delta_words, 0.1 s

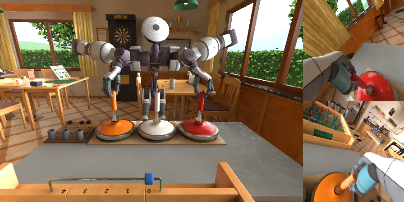R -239 221 882, 2 100 0, -57 1 -82, 22, tips 20 38 153, 30 84 155, 5 77 154. L 318 223 884, 2 100 1, -90 1 44, 23, tips 22 -38 153, 30 -83 155, 6 -79 154. Base. Camera 505, 0 29 96, 100 -1 0

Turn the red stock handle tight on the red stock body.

R right 3 near 2 cw 29 tipleft 1 close 15t503511497i499490498m500497499 L down 1 away 1 cw 28 tipleft 1 close 15t501489497i500508498m500505498 B500500500
